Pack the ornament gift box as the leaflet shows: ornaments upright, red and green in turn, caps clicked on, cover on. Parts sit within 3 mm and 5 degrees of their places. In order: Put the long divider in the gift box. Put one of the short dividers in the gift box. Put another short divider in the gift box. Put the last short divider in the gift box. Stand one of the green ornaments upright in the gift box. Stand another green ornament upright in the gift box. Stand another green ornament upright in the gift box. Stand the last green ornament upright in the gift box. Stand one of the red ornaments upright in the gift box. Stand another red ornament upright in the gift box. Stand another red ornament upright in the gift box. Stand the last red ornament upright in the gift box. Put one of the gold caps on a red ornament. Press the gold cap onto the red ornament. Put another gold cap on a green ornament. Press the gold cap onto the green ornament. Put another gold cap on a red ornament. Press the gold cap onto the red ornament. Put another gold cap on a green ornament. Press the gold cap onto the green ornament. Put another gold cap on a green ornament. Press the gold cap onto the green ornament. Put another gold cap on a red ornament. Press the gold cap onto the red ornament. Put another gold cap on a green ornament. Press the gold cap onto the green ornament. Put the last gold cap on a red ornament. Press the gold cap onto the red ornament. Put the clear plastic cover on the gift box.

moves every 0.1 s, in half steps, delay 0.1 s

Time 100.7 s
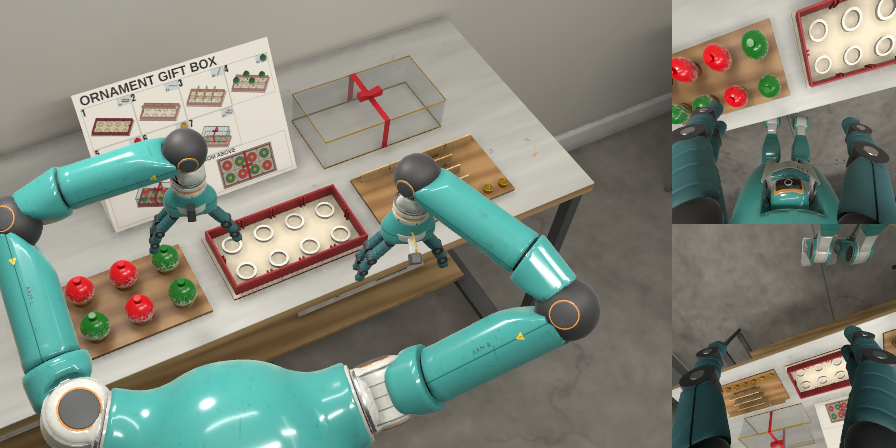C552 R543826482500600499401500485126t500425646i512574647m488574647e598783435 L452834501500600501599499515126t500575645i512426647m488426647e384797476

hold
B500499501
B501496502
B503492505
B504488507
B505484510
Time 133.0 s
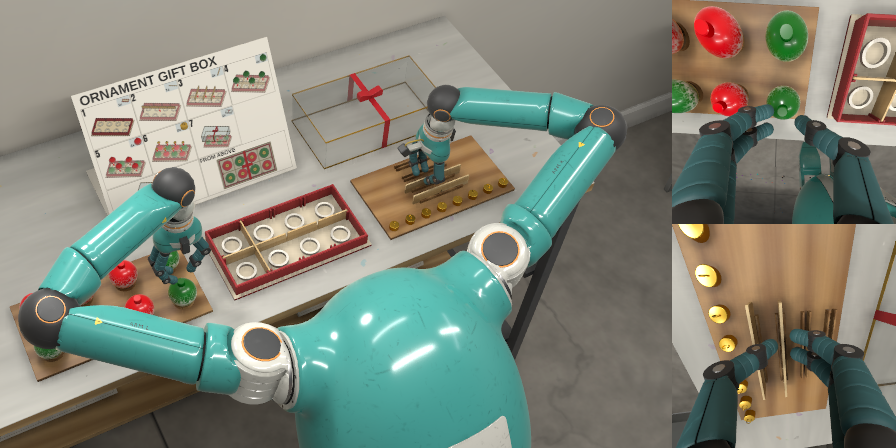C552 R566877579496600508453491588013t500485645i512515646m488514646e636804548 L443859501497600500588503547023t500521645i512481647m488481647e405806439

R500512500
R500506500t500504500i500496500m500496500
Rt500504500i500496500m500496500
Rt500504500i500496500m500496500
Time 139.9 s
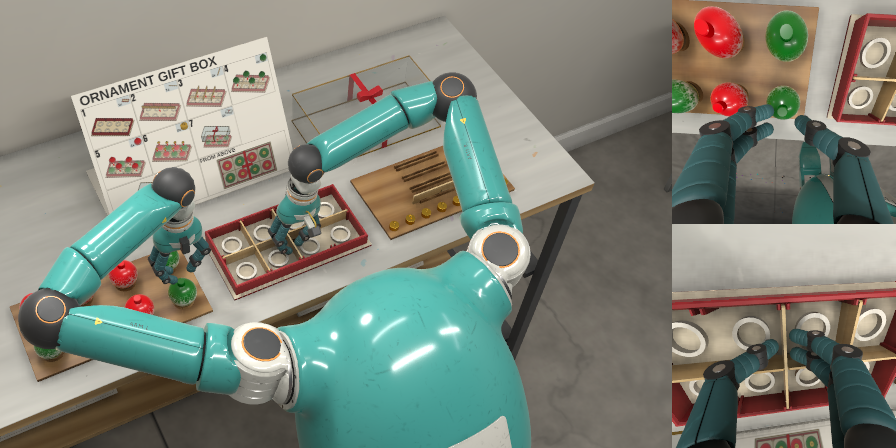C552 R496880533491599496413490452011t500485645i512514646m488514646e568802564 L443859501497600500588503547023t500521645i512481647m488481647e405806439

R509464505500508500500e514474494
R527464512500520500500
R543472521500530500500
R555484529500534500500
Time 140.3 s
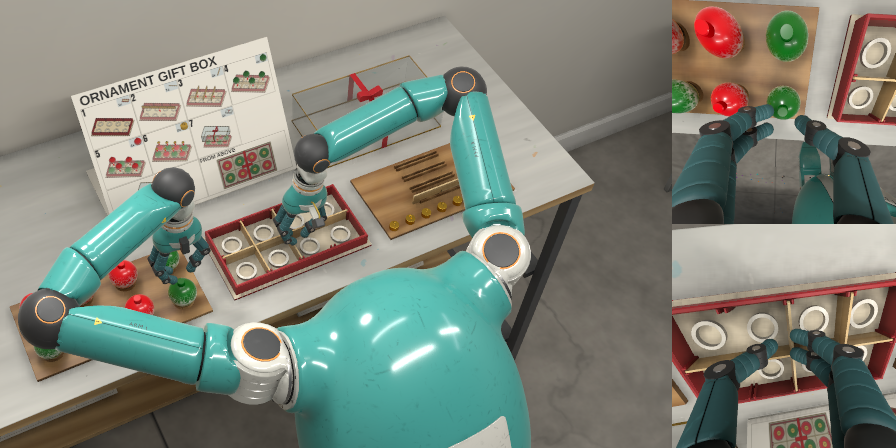C552 R501873536490599497407490464013t500484646i512515646m488514646e575796563 L443859501497600500588503547023t500521645i512481647m488481647e405806439

R560492532500536500500
R563496531498538499500
R561496530499538497500e566488495
R563498531501536498500
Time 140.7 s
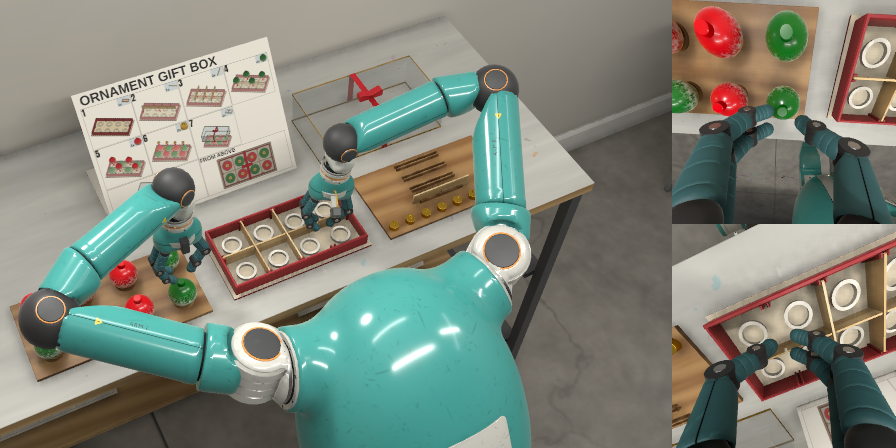C552 R514871543490600499401490491013t500484646i512515646m488514646e590795563 L443859501497600500588503547023t500521645i512481647m488481647e405806439

R561498530500536500500
R563500531498538499500
R563502531498538499500
R563502531501536498500
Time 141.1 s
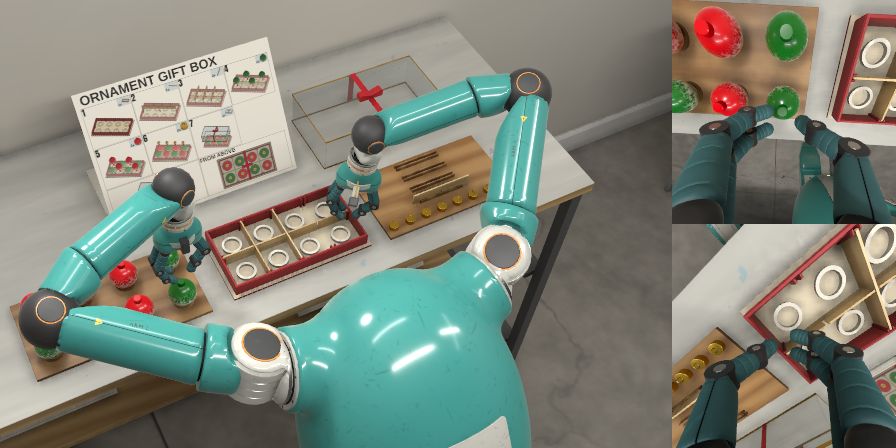C552 R526871549490600501402490515013t500484646i512515646m488514646e602795561 L443859501497600500588503547023t500521645i512481647m488481647e405806439

R561502530501536498500
R560502532500538500500e561506478
R563502531500538500500e562504474
R563500531500536500500
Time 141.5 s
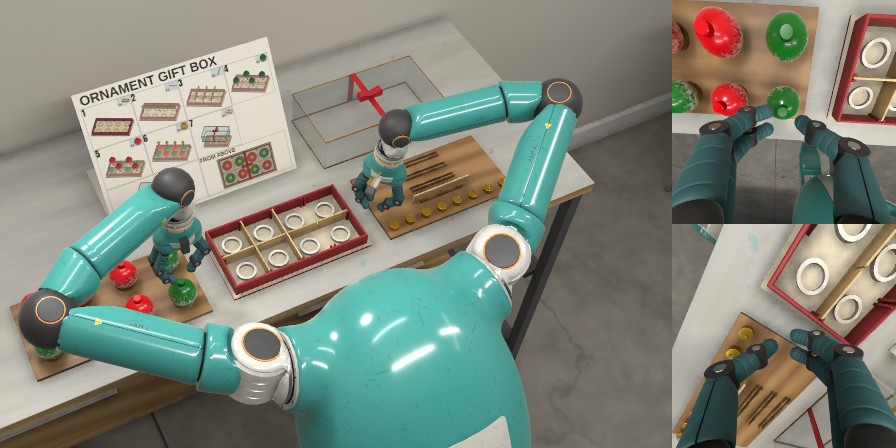C552 R541871556491600505411490545013t500484646i512515646m488514646e620797556 L443859501497600500588503547023t500521645i512481647m488481647e405806439

R563502531500536500500
R560502532498538499500
R561502530499538497500
R563502531501536498500
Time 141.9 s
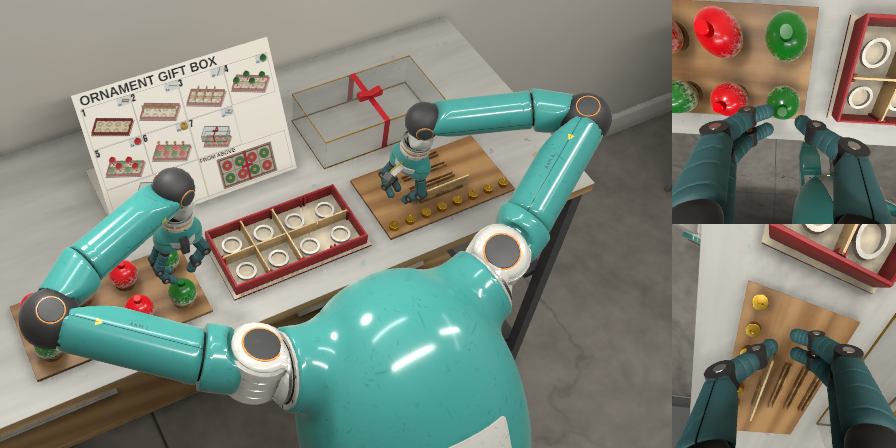C552 R555872563493600506427491568013t500484646i512515646m488514646e632800550 L443859501497600500588503547023t500521645i512481647m488481647e405806439

R563502531500536500500
R560500532500536500500
R551500527501532498500
R538500518501522498500
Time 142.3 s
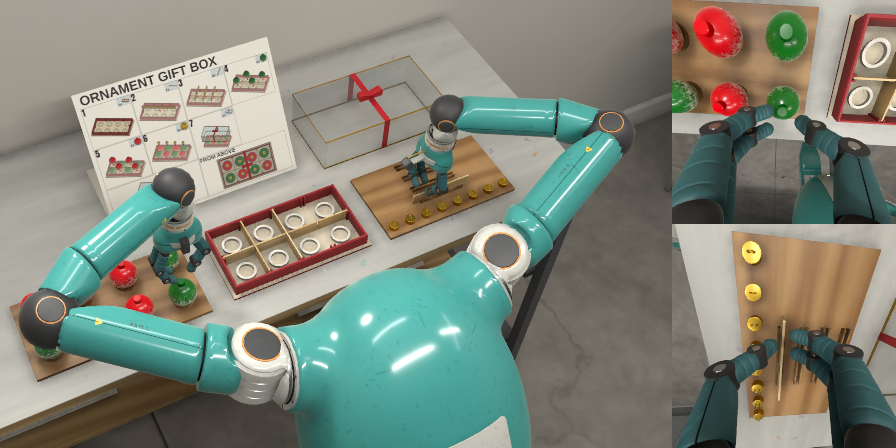C552 R566872569495600508445491583013t500484646i512515646m488514646e640803544 L443859501497600500588503547023t500521645i512481647m488481647e405806439

R522500510500512500500
R507500504500506500500
hold
hold
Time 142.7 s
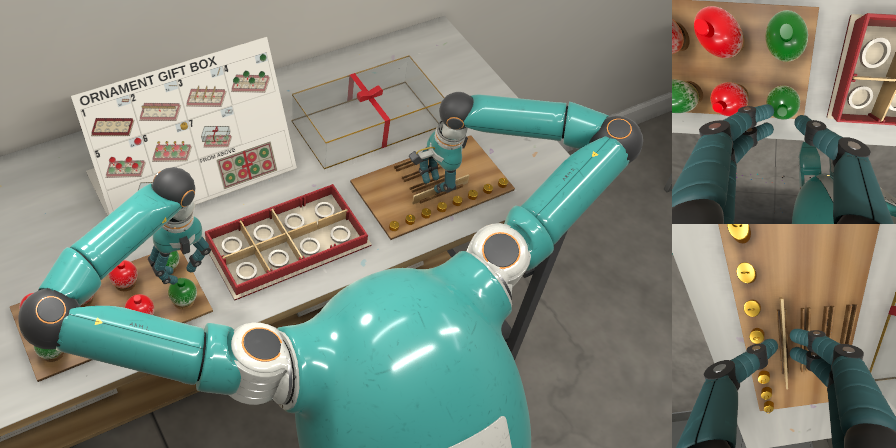C552 R570872571496600508453491588013t500484646i512515646m488514646e643804542 L443859501497600500588503547023t500521645i512481647m488481647e405806439

R500500500
R499506502
R498516504
R498524504
R499528502
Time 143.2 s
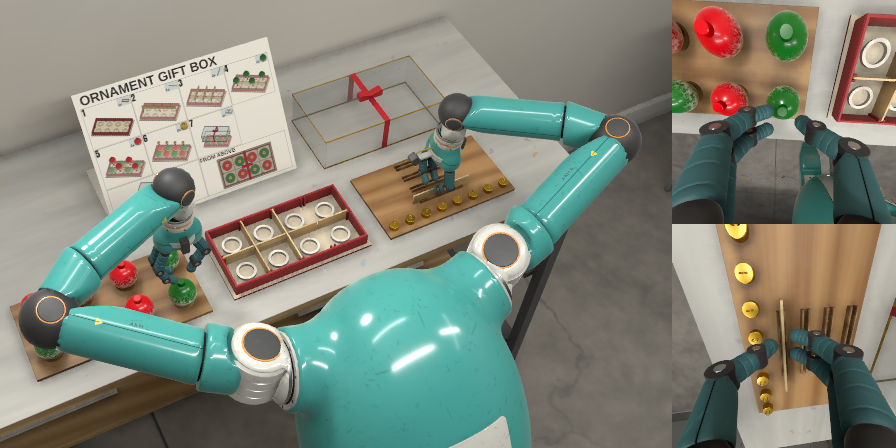C552 R570874571496600508453491588013t500484646i512515646m488514646e642804542 L443859501497600500588503547023t500521645i512481647m488481647e405806439

R500524500t500505500i500496500m500496500
R500518500
R500510500t500506500i500496500m500495500
Rt500506500i500496500m500495500
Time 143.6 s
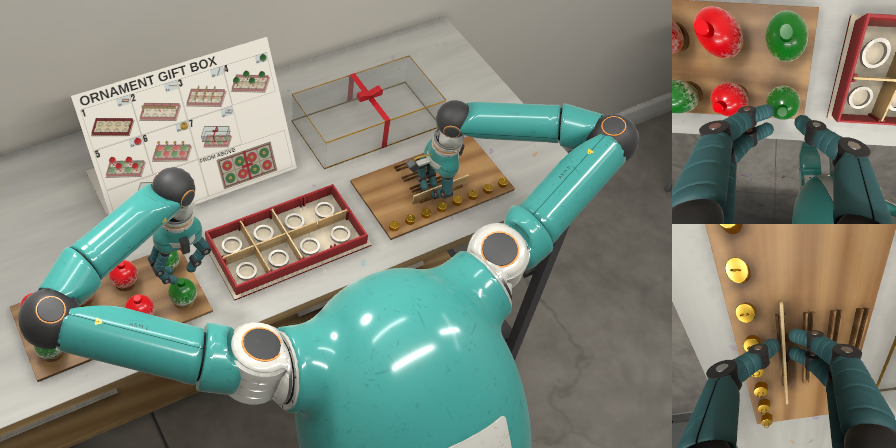C552 R570879572496600508453491588006t500488646i512512646m488511646e642805543 L443859501497600500588503547023t500521645i512481647m488481647e405806439

Rt500505500i500496500m500495500
Rt500504500i500496500m500495500
Rt500502499i500499500m500499500
Rt500511494i500493497m500492496
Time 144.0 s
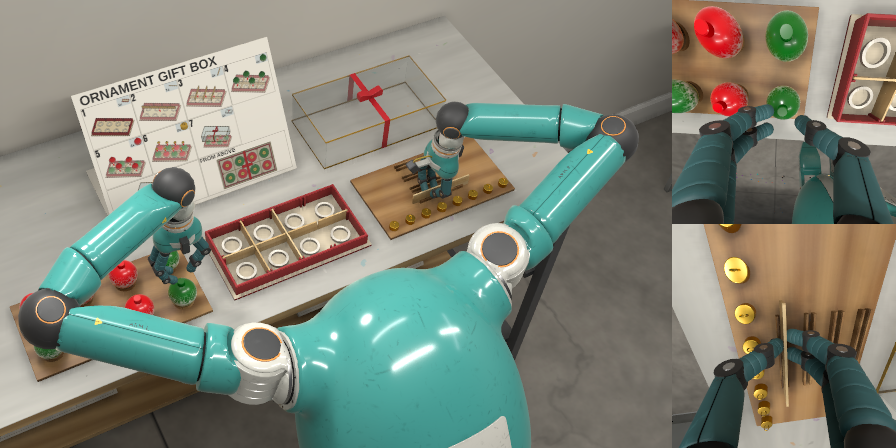C552 R570879571496600508453491588000t500491647i512509647m488508647e642805543 L443859501497600500588503547023t500521645i512481647m488481647e405806439

Rt500521488i500486493m500485492
Rt500527483i500480489m500479488
hold
R500490500
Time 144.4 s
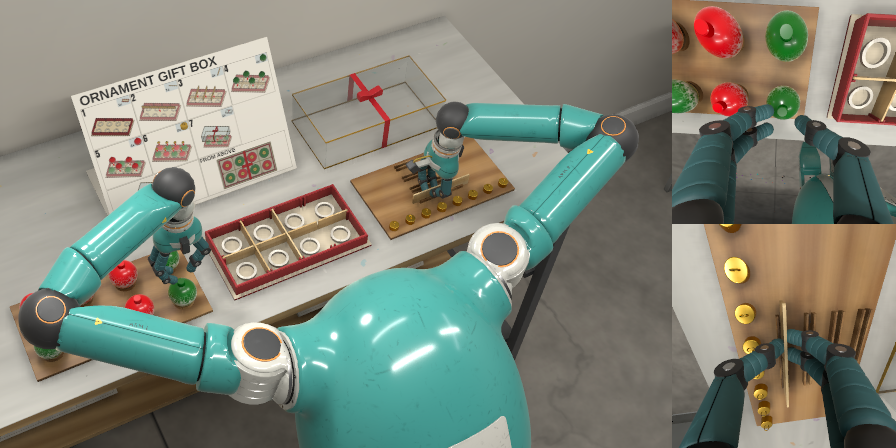C552 R570879571496600508453491588000t500494645i512508646m488508646e642805543 L443859501497600500588503547023t500521645i512481647m488481647e405806439

R500474500
R490464497500492500500t500525485
R476466489500478500500
R465474481500470500500
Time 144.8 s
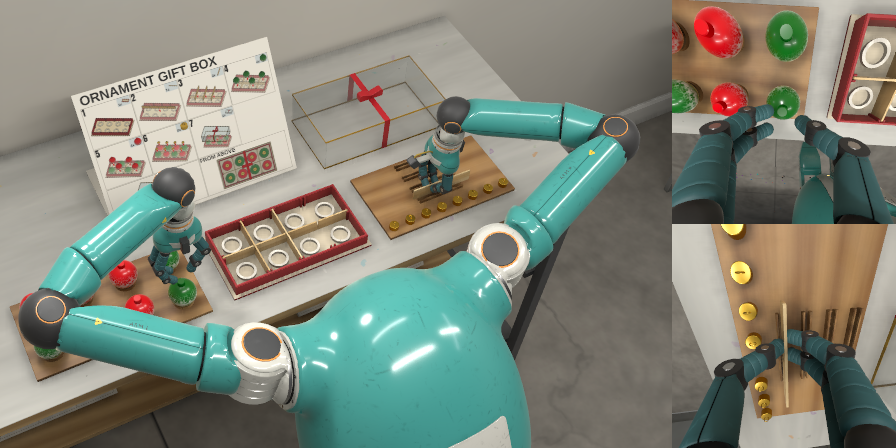C552 R569874571496600508451491586000t500494645i512508646m488507646e642804543 L443859501497600500588503547023t500521645i512481647m488481647e405806439

R458484477501466498500e472482519
R451492476500462500500
R450494475500462500500
R452498474498464499500
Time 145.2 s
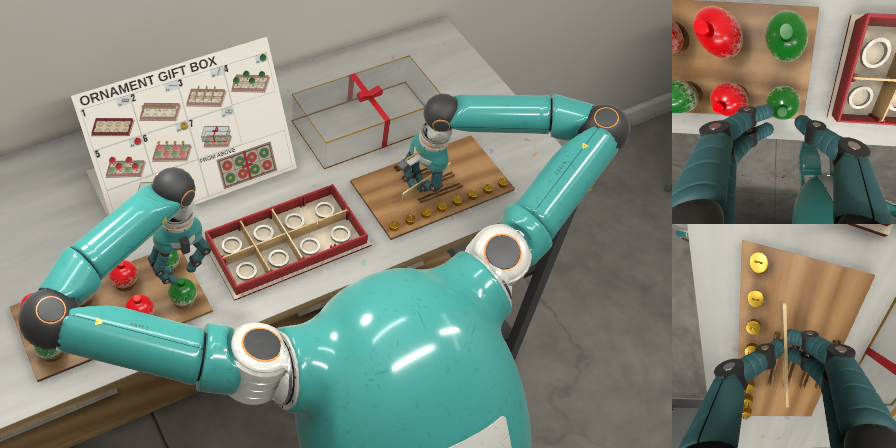C552 R560870567494600507430491571000t500494645i512508646m488507646e636801547 L443859501497600500588503547023t500521645i512481647m488481647e405807439

R452498474498464499500
R451498476499462502500
R451500476499462502500
R451500476500464500500
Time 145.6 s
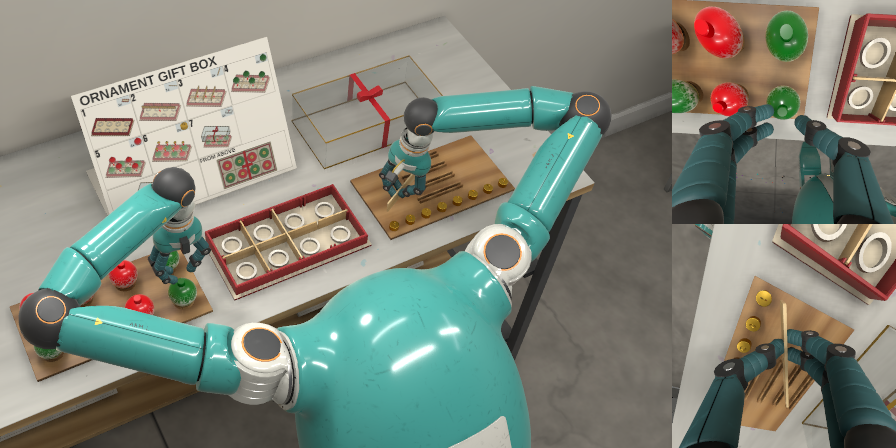C552 R549870561492600504412491546000t500494645i512508646m488507646e626798553 L443859501497600500588503547023t500521645i512481647m488481647e405807439

R450500475500464500500
R451500476500464500500
R451500476500464500500e452486517
R451502476499464502500
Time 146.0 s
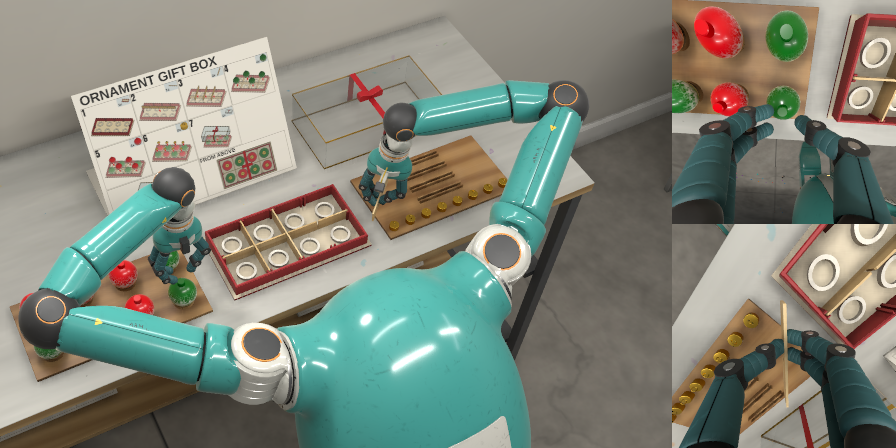C552 R539870556492600502403491524000t500494645i512508646m488507646e618797557 L443859501497600500588503547023t500521645i512481647m488481647e405807439

R451502476499464502500
R452502474500462500500
R452502474500462500500
R451500476500464500500
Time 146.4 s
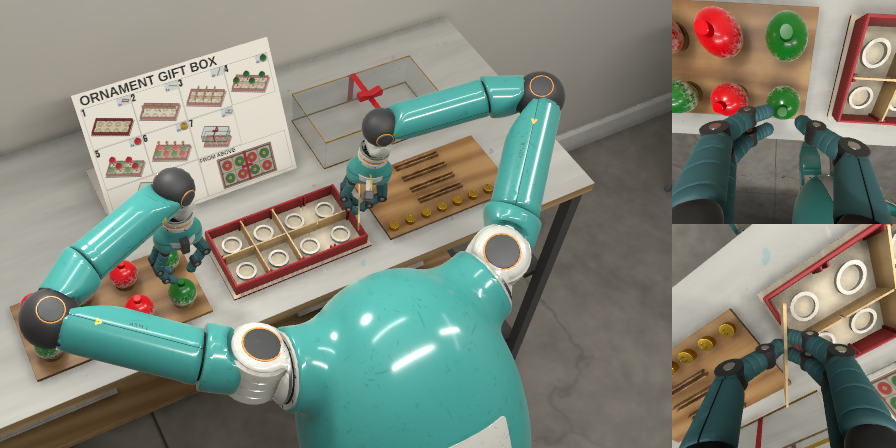C552 R527870550491600499401491492000t500494645i512508646m488507646e603796561 L443859501497600500588503547023t500521645i512481647m488481647e405806439

R451500476500464500500
R451502476500464500500e444496506
R453502477499464502500
R459500480499470502500
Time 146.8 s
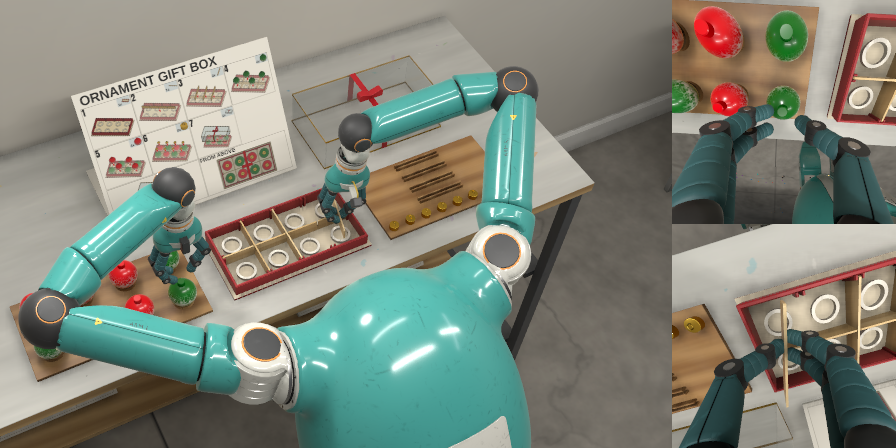C552 R518871545492600497405492469000t500494645i512508646m488507646e594795563 L443859501497600500588503547023t500521645i512481647m488481647e405806439

R470500484500478500500
R482500491502486501500
hold
hold
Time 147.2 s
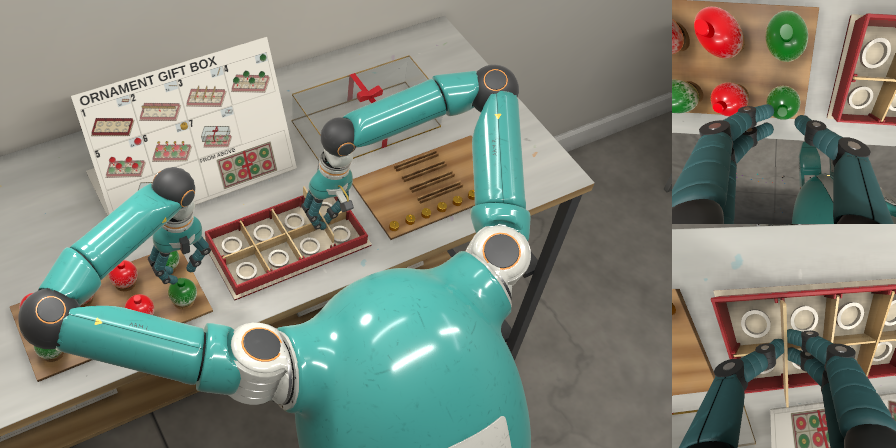C552 R511871542492600496413491452000t500494645i512508646m488507646e586796563 L443859501497600500588503547023t500521645i512481647m488481647e405807439

hold
R504508502504498502500
R506514501507496504500
R504514500
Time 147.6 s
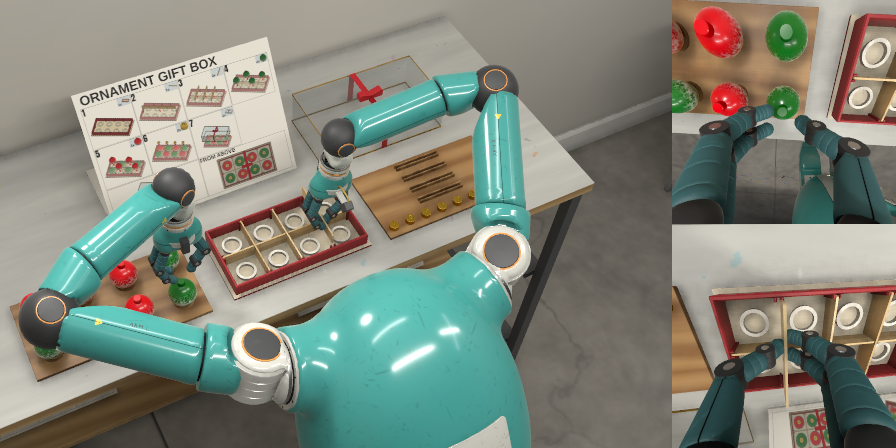C552 R512872542491600497413491451000t500494645i512508646m488507646e587796564 L443859501497600500588503547023t500521645i512481647m488481647e405807439

R500512500
R501508498
R502506496
R501508498498500499500
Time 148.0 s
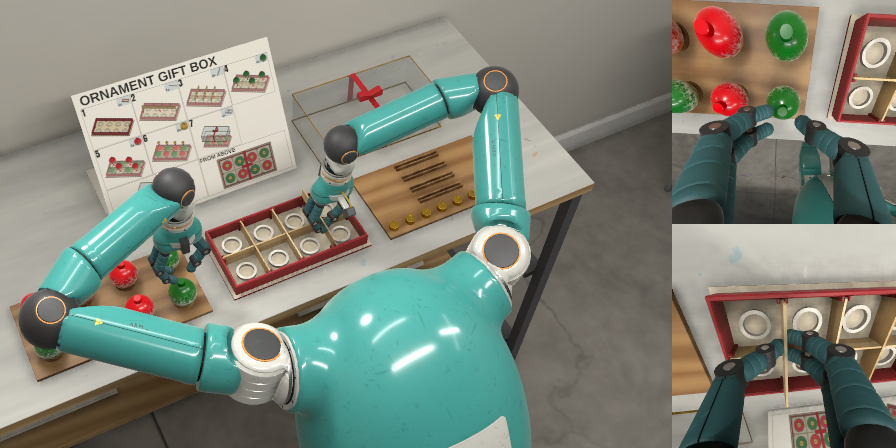C552 R512874542490600499413491451000t500494645i512508646m488507646e587797564 L443859501497600500588503547023t500521645i512481647m488481647e405807439

R500510500495500497500
R499514502495500497500
R499516502495500497500
R499518502t500524486i500480490m500479489
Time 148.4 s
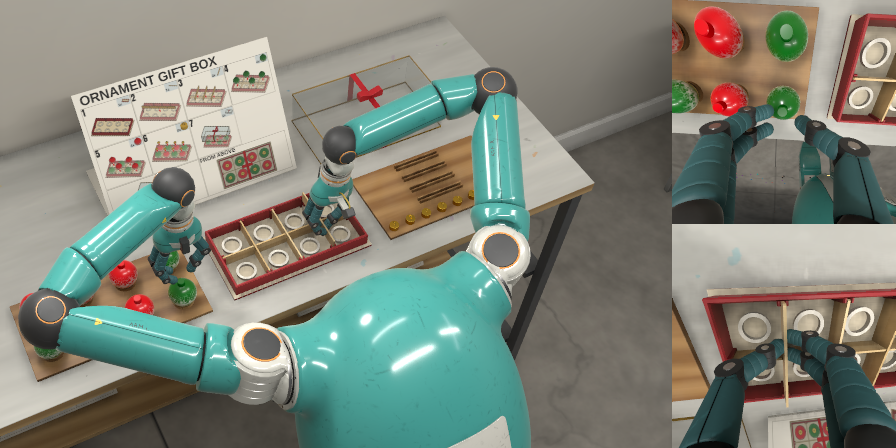C552 R512876542492600496413491451000t500494645i512508646m488507646e587799564 L443859501497600500588503547023t500521645i512481647m488481647e405807439

R499518502
R499516502e497500501
R500512500
R500506500500500500500
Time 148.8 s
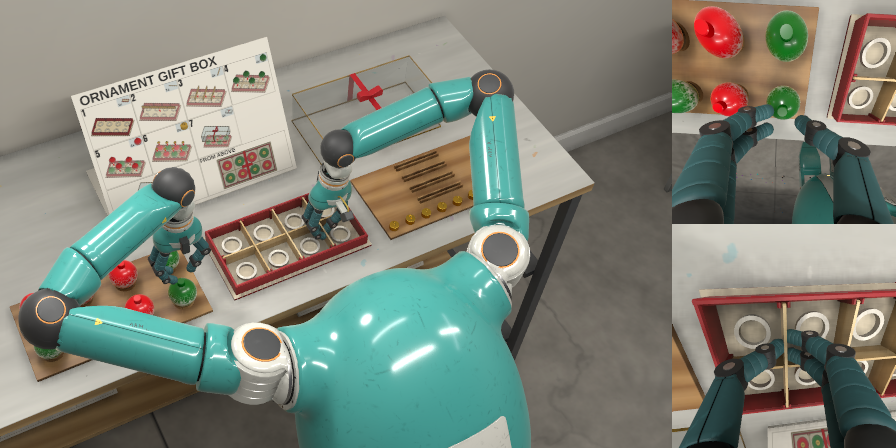C552 R512880542492600495413491451000t500494645i512508646m488507646e585800565 L443859501497600500588503547023t500521645i512481647m488481647e405806439

hold
hold
L490500519
L478500541
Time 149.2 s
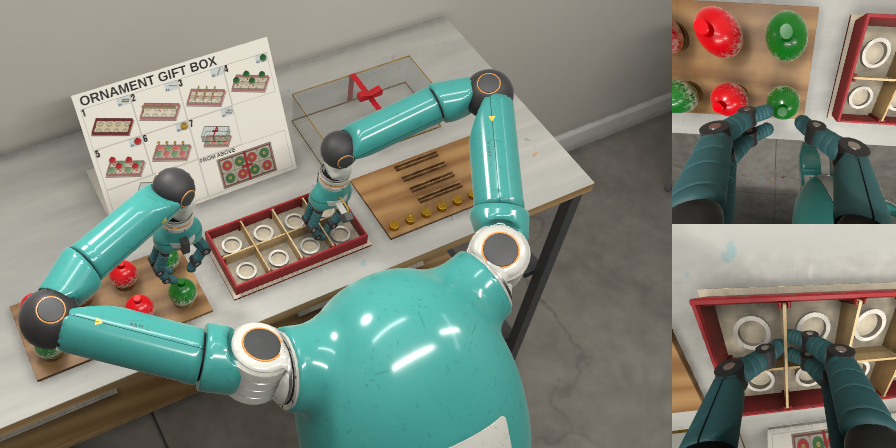C552 R512880542492600495413491451000t500494645i512508646m488507646e585800565 L442859503497600500588503547023t500521645i512481647m488481647e405807440

L466502568
L457502584e507508558
L461502572e509502550
L473500551
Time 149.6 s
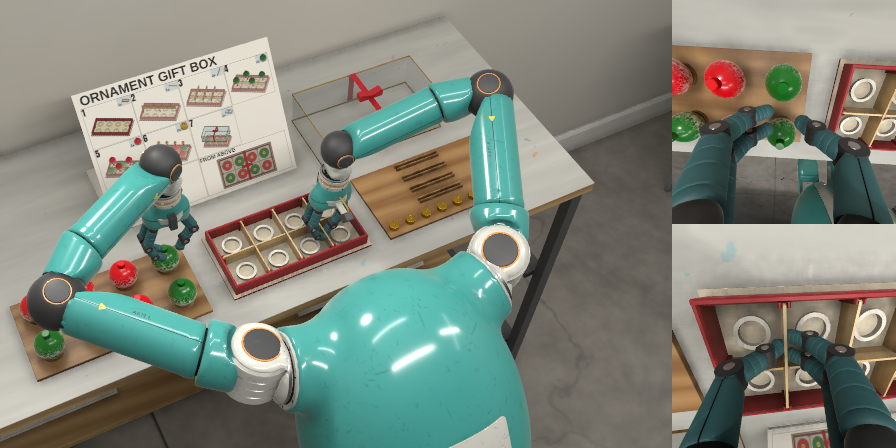C552 R512880542492600494413491451000t500494645i512508646m488507646e585800565 L435859516497600499588503547023t500521645i512481647m488481647e405808448

L487500525
L495500509
hold
hold
Rt500518490i500485493m500484492 L501510498
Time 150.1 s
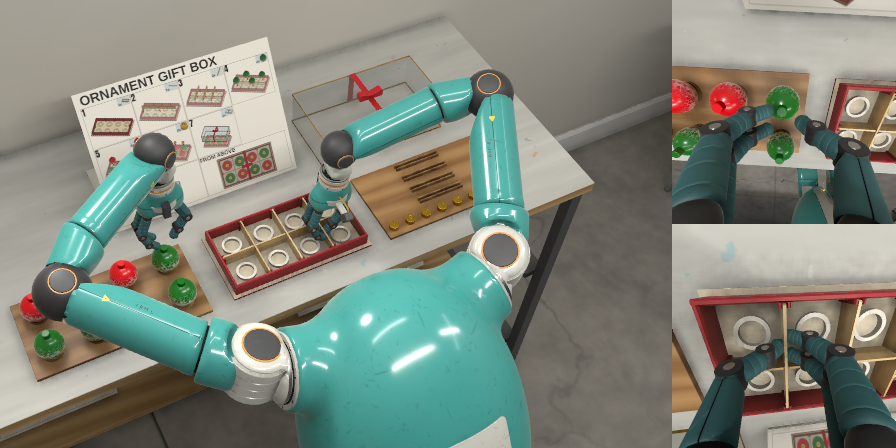C552 R512880542492600495413491451000t500494645i512508646m488507646e585800565 L433859521497600500588503547023t500521645i512481647m488481647e406809453

Rt500506497i500495498m500494498 L499522497
Rt500499500i500501500m500501500 L498528499
R500500500t500498500i500502500m500502500 L500528500t500496500i500504500m500504500
R502486501t500497500i500503500m500503500 L500522500t500495500i500505500m500505500
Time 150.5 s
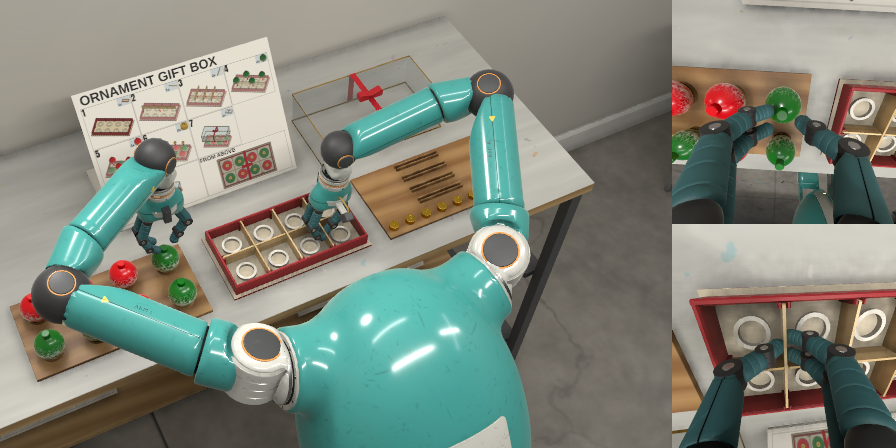C552 R512880542492600495413491451000t500492645i512509646m488508646e585800565 L432863521497600500588503547023t500521645i512481647m488481647e406810452

R504468502500502500500t500501500i500500499m500500499 L500516500i500505500m500505500
R520462509500512500500t500495500i500504500m500504500 Lt500495500i500505500m500505500
R543468516498522499500t500490500i500509500m500509500 Lt500495500i500505500m500505500
R568480525499532497500i500510500m500509500e572488489 Lt500495500i500505500m500505500
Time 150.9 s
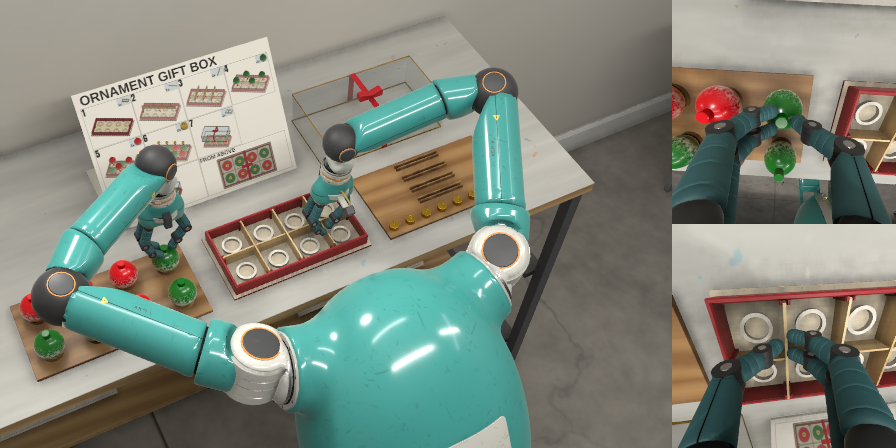C552 R515874543492600495410491457006t500489645i512512646m488512646e592798564 L432867521497600500588503547011t500515645i512487647m488486647e406811452

R579490531499536497500t500493500i500506500m500506500e584490484 Lt500500501i500505500m500506500
R582496533499538497500 Lt500501500i500506500m500506500
R582500533499538497500t500498500 Li500501499m500507499
R584502534499538497500 Lt500495498i500502499m500502499
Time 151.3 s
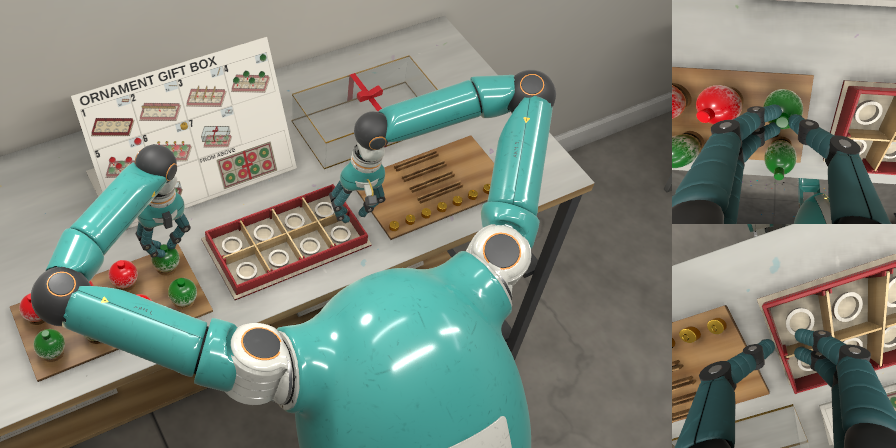C552 R529872549492600496403492479022t500481645i512520646m488519646e606797561 L432866521497600500588503547008t500514646i512490647m488489648e406811452

R584504534499538497500 Lt500491497i500503498m500503498
R584504534500538496500 Lt500488496i500505498m500506497
R582504533500536496500 Lt500489496i500506498m500508497
R582504533499538497500 Lt500491496i500507497m500509496
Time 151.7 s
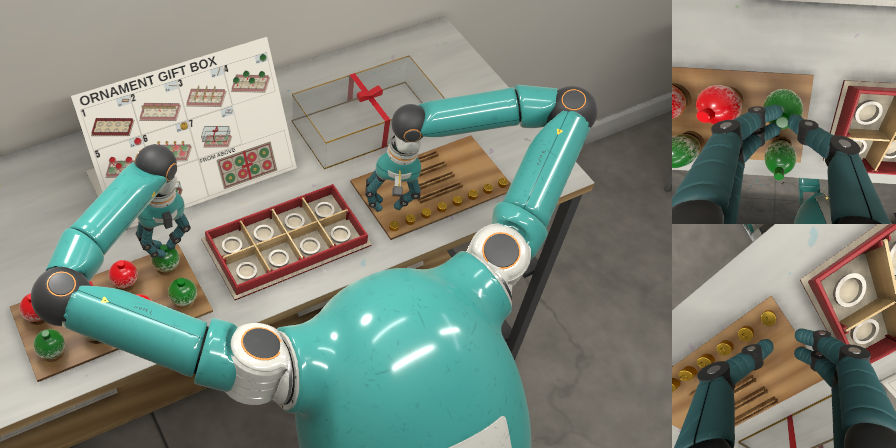C552 R550872557494600498401494511023t500479645i512520646m488519646e629801552 L432866521497600500588503547005t500512646i512490647m488489647e406811452

R584504534499538497500
R584504534499538497500
R582504533500538496500 Lm500508497
R584504534500538496500
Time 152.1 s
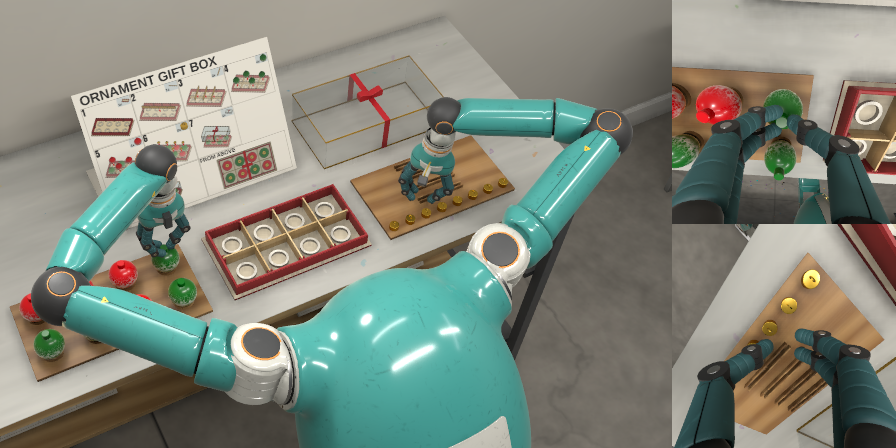C552 R568873564495600499408495538023t500479645i512520646m488519646e643805541 L432866521497600500588503547004t500512645i512491646m488490646e406811452

R584504534499536497500
R585504532499538497500
R583504531502538496500
R582504533502538496500e531516460
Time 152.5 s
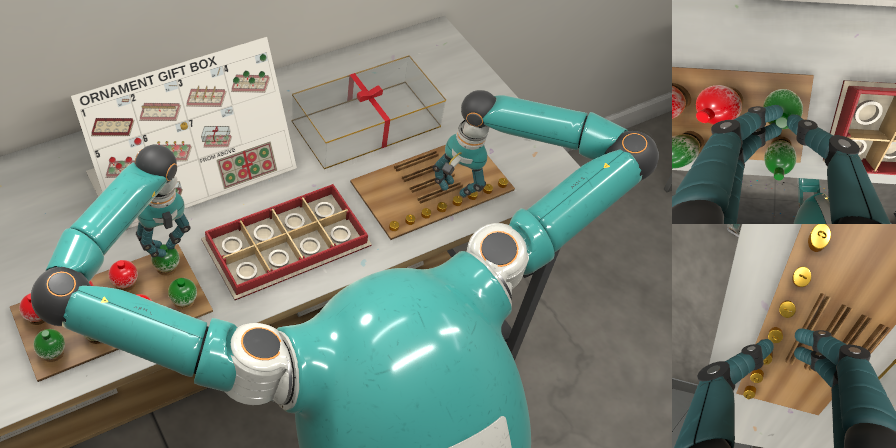C552 R586874571497600500422497563023t500479645i512520646m488519646e652807531 L432866521497600500588503547004t500512645i512491646m488490646e406811452

R582504533499538497500e526518464
R580504534499536497500
R579506531499536497500
R562502524501528498500
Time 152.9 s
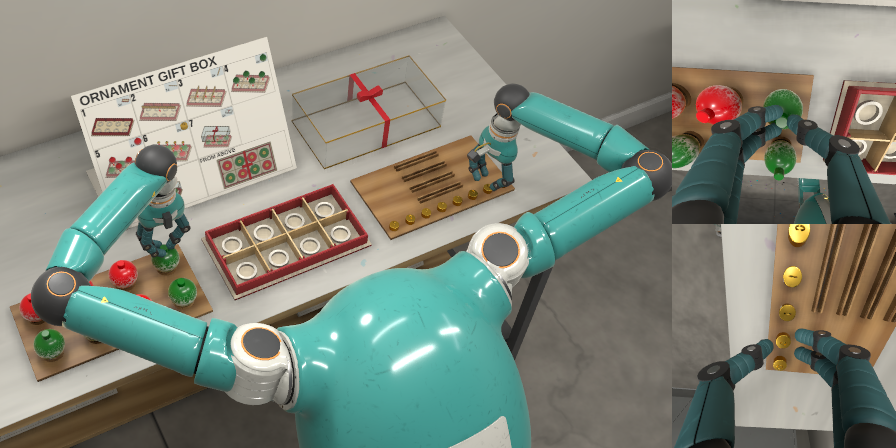C552 R604875579499600501443499582023t500479645i512520646m488519646e657810524 L432866521497600500588503547004t500512645i512491646m488490646e406811452

R542502516501518498500
R520502509
hold
hold
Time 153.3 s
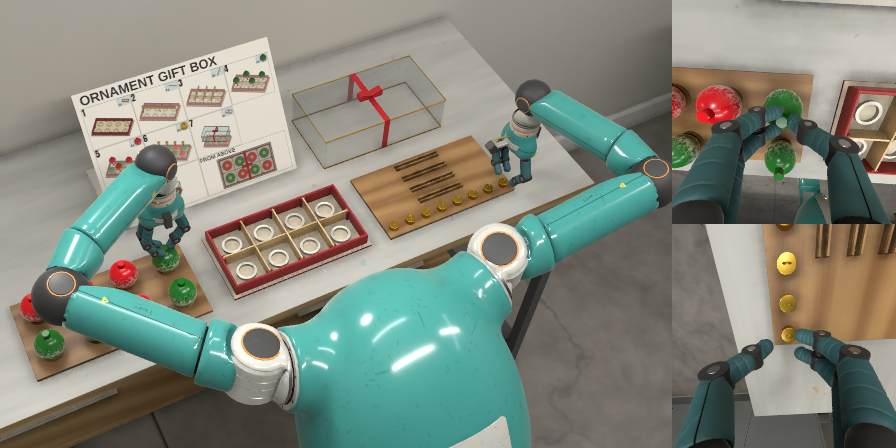C552 R612875581499600501453499588023t500479645i512520646m488519646e658810522 L432866521497600500588503547004t500512645i512491646m488490646e406811452

hold
hold
R500500500500502500500 L502486501
L507472504
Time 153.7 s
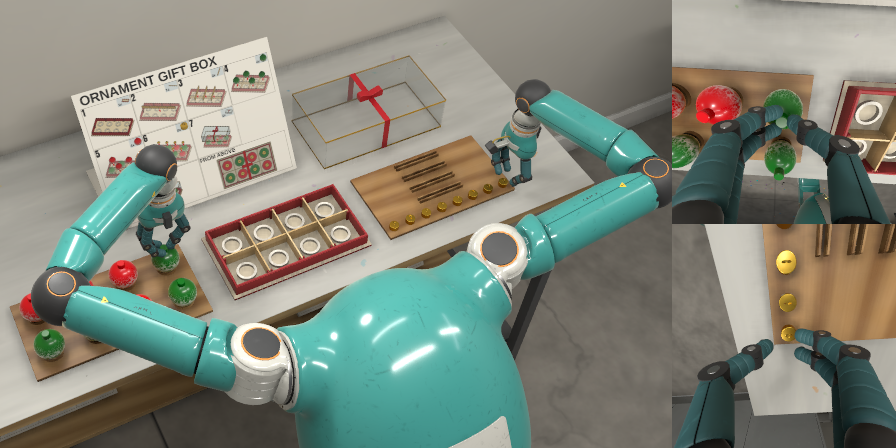C552 R612875581500600501453499588023t500479645i512520646m488519646e658810522 L432866521497600500588503547004t500512645i512491646m488490646e406811452

R500500500 L528462515
L554462527499500502500
L575468538
L586478544
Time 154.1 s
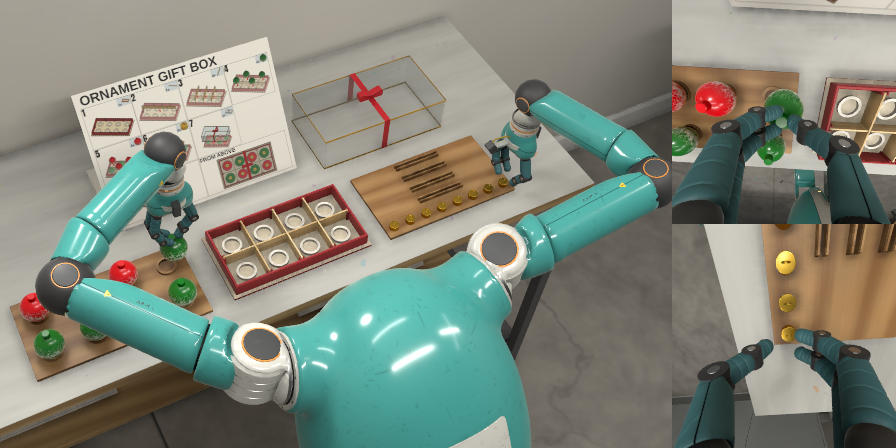C552 R612875581500600501453499588023t500479645i512520646m488519646e658810522 L441858525496600499588504547004t500512645i512491646m488490646e409809462

L589486545e537488574
L590492544e543490576
L592496545e549490574
L591498546
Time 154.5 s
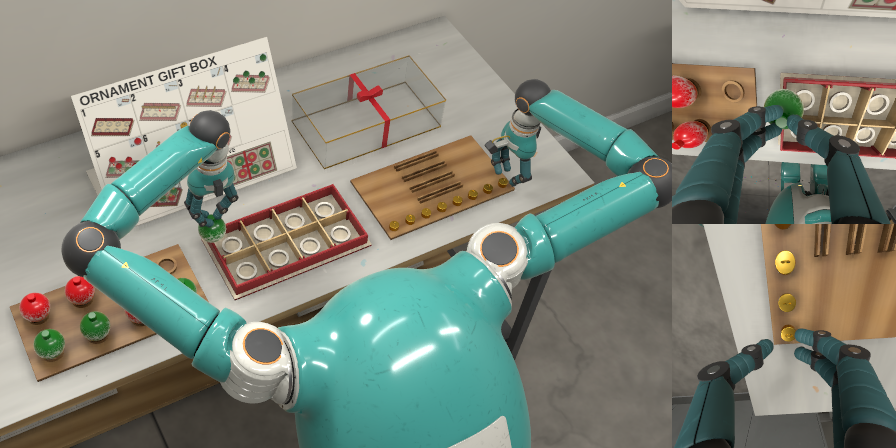C552 R612875582500600501453499588023t500479645i512520646m488519646e658810522 L458856533496600499588504547004t500512645i512491646m488490646e416807475

L591498546
L590498544
L592498545
L592500545
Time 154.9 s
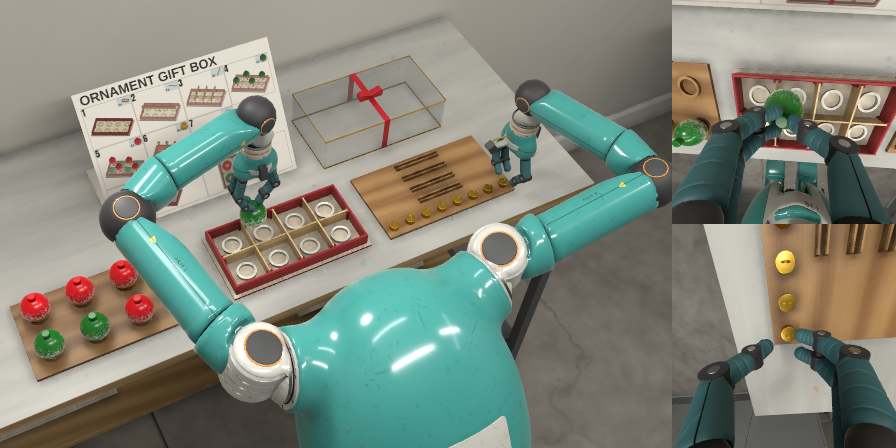C552 R612875582500600501453499588023t500479645i512520646m488519646e658810522 L480855545496600499588504547004t500512645i512491646m488490646e433806494

L591502546
L589504545
L588506543
L585508541
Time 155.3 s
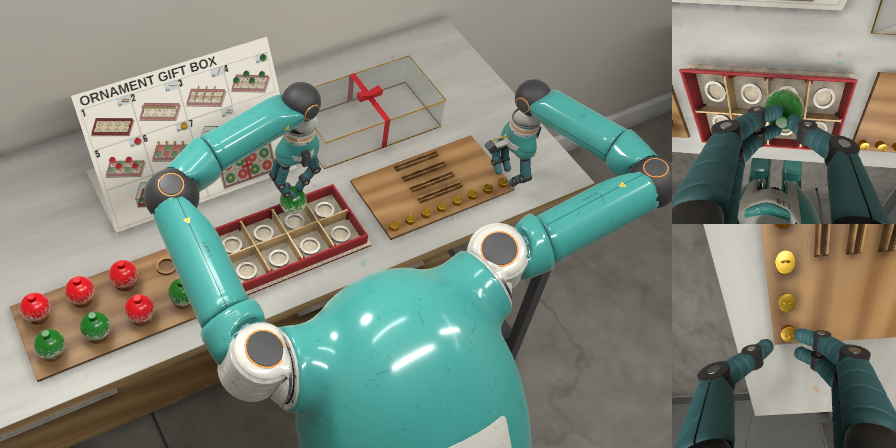C552 R612875582500600501453499588023t500479645i512520646m488519646e658810522 L500856555496600499588504547004t500512645i512491646m488490646e451806505

L563512531
L538514518
L516510509
L505504503
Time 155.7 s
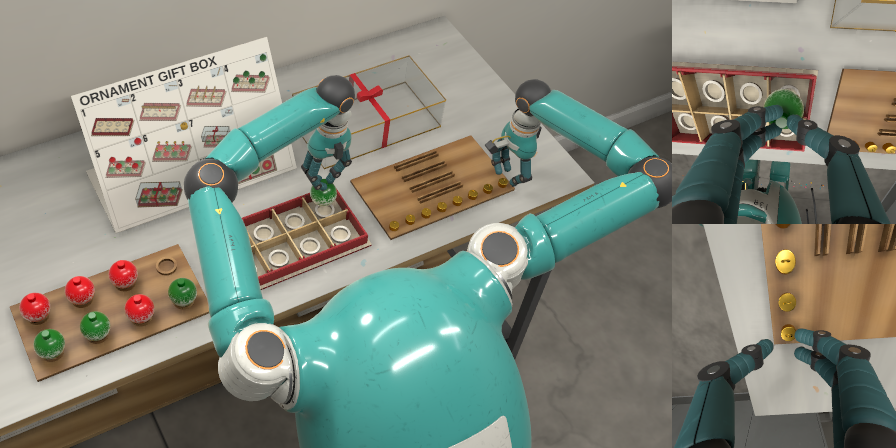C552 R612875582500600501453499588023t500479645i512520646m488519646e658810522 L512858560496600499588504547004t500511645i512491646m488490646e461808509

hold
hold
L499506502497500501500
L500516504496500503500
